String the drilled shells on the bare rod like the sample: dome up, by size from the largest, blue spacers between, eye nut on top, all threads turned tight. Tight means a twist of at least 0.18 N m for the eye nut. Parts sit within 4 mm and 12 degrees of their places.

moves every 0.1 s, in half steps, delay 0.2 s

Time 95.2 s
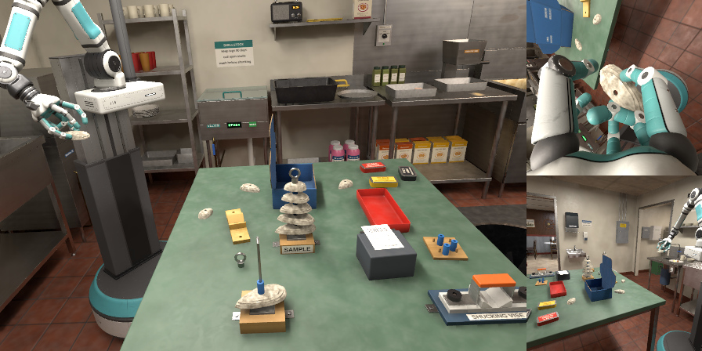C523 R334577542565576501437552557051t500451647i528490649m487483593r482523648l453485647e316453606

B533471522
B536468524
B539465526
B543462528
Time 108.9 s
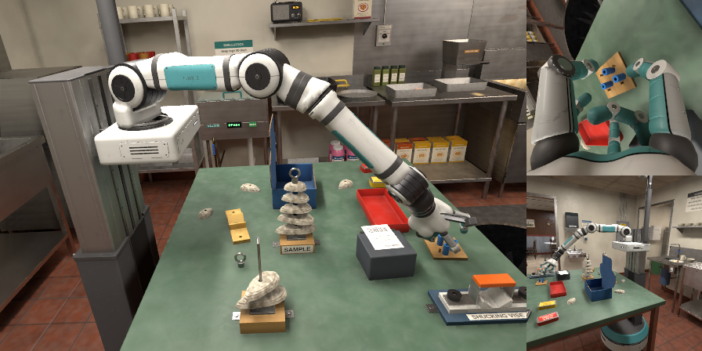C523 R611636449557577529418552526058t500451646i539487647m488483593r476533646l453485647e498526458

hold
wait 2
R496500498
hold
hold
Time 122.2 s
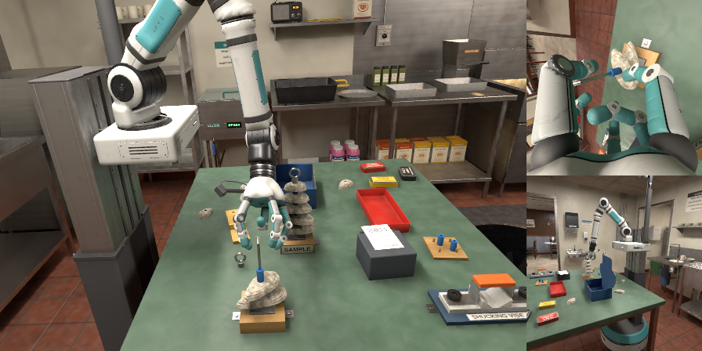C523 R493611420495576435570549551053t500451646i531490646m488483593r481526646l453485647e471467468

R499420586497556456500
R495424593500560452500
R491430595504560452500
R492438599507556455500
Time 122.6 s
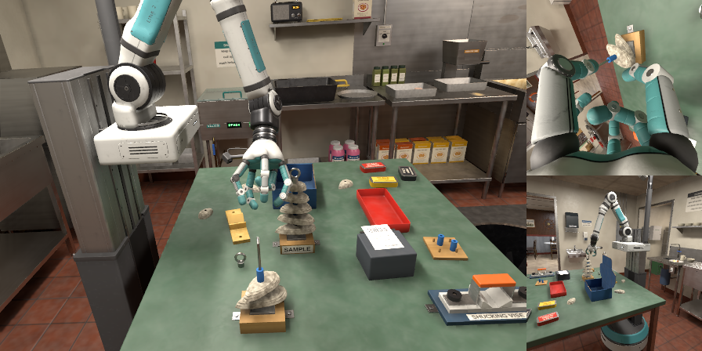C523 R494594439493575434595525519053t500451646i531490646m488483593r481526646l453485647e459456482

R490444601507552457500
R490448605509544461500
R491452609511534465500
R495456611510522469500
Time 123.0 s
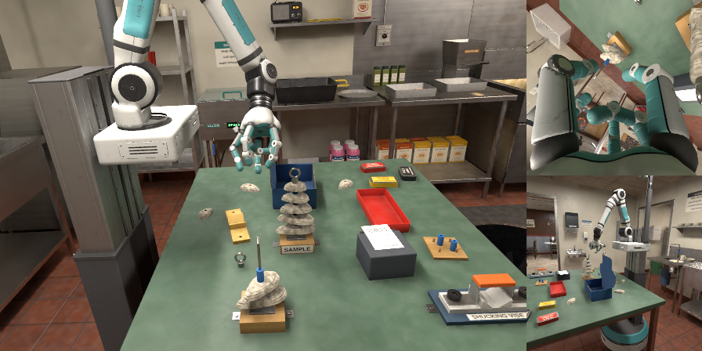C523 R492581462494579440597491479053t500451646i531490646m488483593r481526646l453485647e441448491

R501462610506510473500
R503466612504494478500
R503472614505480482500
R495480615503470488500
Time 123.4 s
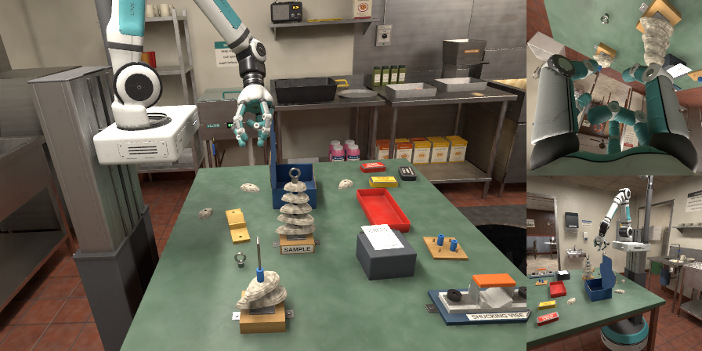C523 R492572487506583444590471467053t500451646i531490646m488483593r481526646l453485647e428445493

R485490614502464494500
R471504611502458500500
R460516607501454508500
R458530604495448516500
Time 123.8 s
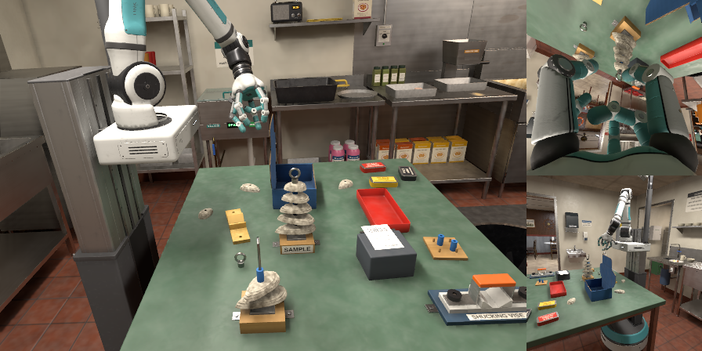C523 R491569513525582449593464488053t500451646i531490646m488483593r481526646l453485647e423444495

R464542603490442521500
R474554602484438523500
R482564600480434526500
R485572593476434526500
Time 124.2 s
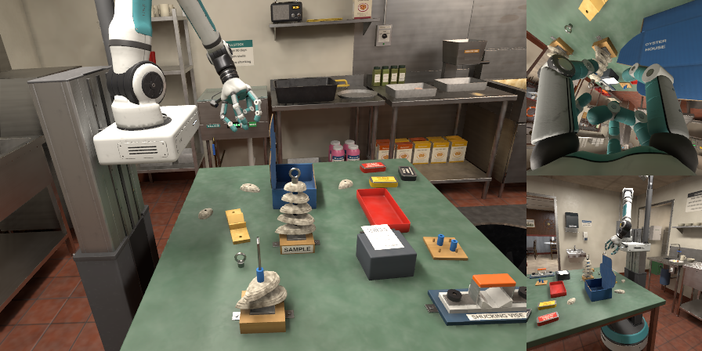C523 R483575534534583456594474523053t500451646i531490646m488483593r481526646l453485647e426446505

R487578587474434524500
R486586581474436522500
R486592575473438520500
R485596567471438518500
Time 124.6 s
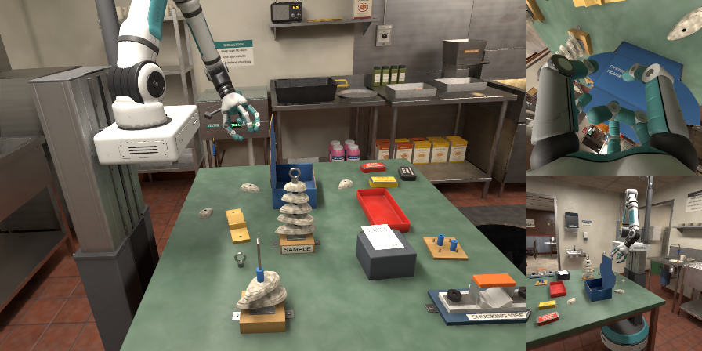C523 R480593558540582458569503572053t500451646i531490646m488483593r481526646l453485647e432455528

R483600560471440518500
R480604552473442518500
R479606544473444518500
R479604536473448516500
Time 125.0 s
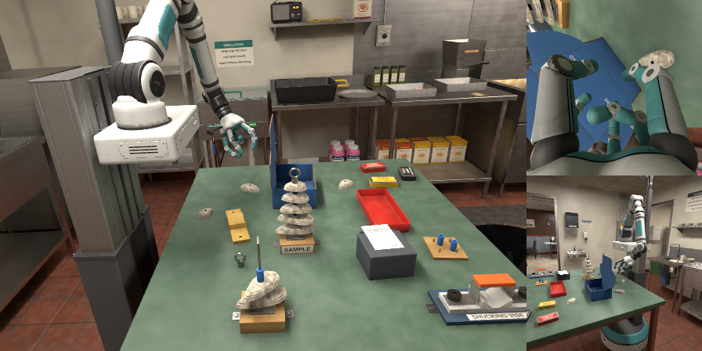C523 R477615573547579460528529591053t500451646i531490646m488483593r481526646l453485647e434472550

R480596526475452514500
R483572515483464509500
R489548507489476507500
R494522502
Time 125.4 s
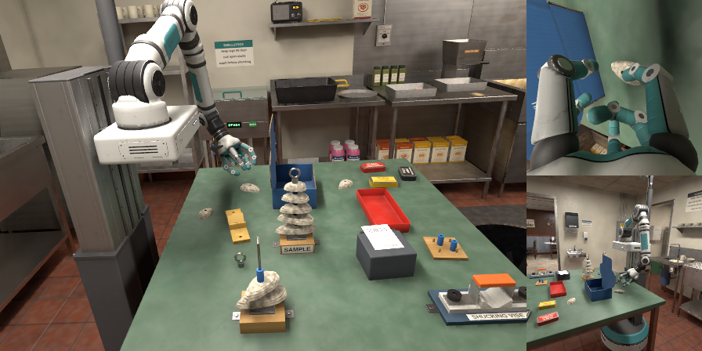C523 R473637581552577463489549586053t500451646i531490646m488483593r481526646l453485647e432492565

hold
R500498498
hold
hold
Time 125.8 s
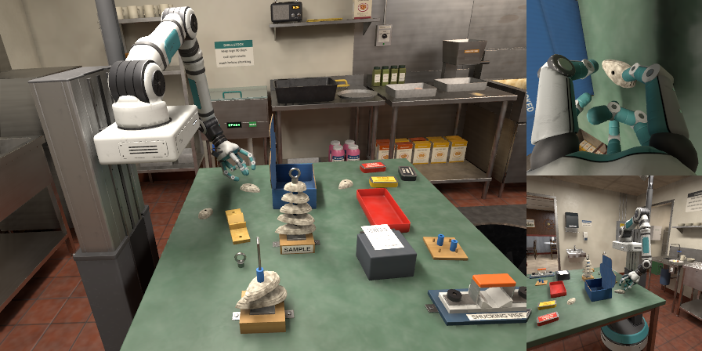C523 R471641581553577464482552584053t500451646i531490646m488483593r481526646l453485647e431498568

hold
hold
hold
R502498498
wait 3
R511514485500498500500
